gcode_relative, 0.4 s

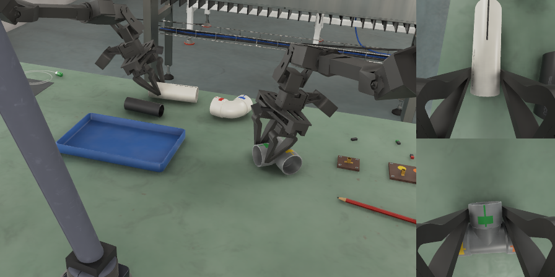R 453 -92 879, -18 18 -97, 74 68 -1, 44. L 635 243 876, 13 -45 -88, -98 -20 -5, 39. Camera -373 -291 1376, 81 32 -49, 39 -92 5

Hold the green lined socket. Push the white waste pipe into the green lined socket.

T1 G91 G1 X-1.3 Y-1.6 Z27.2 A-0.5 B0.2 C-3.1 S34.0
T2 G91 G1 X-10.0 Y-2.8 Z32.3 A-0.3 B4.3 C-0.8 S29.0
